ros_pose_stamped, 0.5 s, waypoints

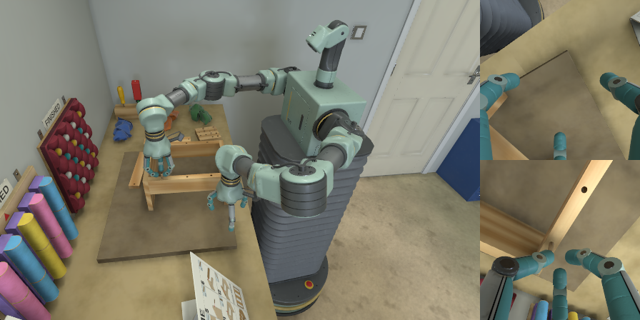R 613 47 232, 0 0 -100, 8 100 0, 17, tips 0 -17 146, 14 8 147, -15 8 147. L 401 221 164, 0 -1 -100, 8 100 0, 108, tips 0 62 147, 53 -32 147, -54 -31 147. Base. Camera 556 828 900, -22 -75 -63, -97 24 6
right_pose: {position: {x: 0.6128, y: 0.0472, z: 0.2318}, orientation: {x: 0.040, y: 0.999, z: -0.001, w: 0.001}}
right_gripper: {position: 0.0175}
right_thumb: {thumb_x: 0.0000, thumb_y: -0.0168, thumb_z: 0.1462}
right_index: {index_x: 0.0143, index_y: 0.0079, index_z: 0.1468}
right_middle: {middle_x: -0.0148, middle_y: 0.0084, middle_z: 0.1465}
left_pose: {position: {x: 0.4006, y: 0.2209, z: 0.1638}, orientation: {x: 0.041, y: 0.999, z: -0.003, w: 0.001}}
left_gripper: {position: 0.1080}
left_thumb: {thumb_x: 0.0000, thumb_y: 0.0619, thumb_z: 0.1466}
left_index: {index_x: 0.0533, index_y: -0.0316, index_z: 0.1466}
left_middle: {middle_x: -0.0538, middle_y: -0.0311, middle_z: 0.1467}
base: {forward: 0.0000, left: 0.0000, turn_left: 0.000}

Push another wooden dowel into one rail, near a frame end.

right_pose: {position: {x: 0.6109, y: 0.0445, z: 0.2064}, orientation: {x: 0.040, y: 0.999, z: -0.001, w: 0.002}}
right_gripper: {position: 0.0183}
right_thumb: {thumb_x: 0.0000, thumb_y: -0.0163, thumb_z: 0.1462}
right_index: {index_x: 0.0151, index_y: 0.0088, index_z: 0.1465}
right_middle: {middle_x: -0.0143, middle_y: 0.0080, middle_z: 0.1467}
left_pose: {position: {x: 0.4000, y: 0.2201, z: 0.1641}, orientation: {x: 0.041, y: 0.999, z: -0.002, w: 0.001}}
left_gripper: {position: 0.1081}
left_thumb: {thumb_x: 0.0000, thumb_y: 0.0624, thumb_z: 0.1466}
left_index: {index_x: 0.0534, index_y: -0.0316, index_z: 0.1465}
left_middle: {middle_x: -0.0543, middle_y: -0.0317, middle_z: 0.1465}
base: {forward: 0.0000, left: -0.0001, turn_left: 0.000}
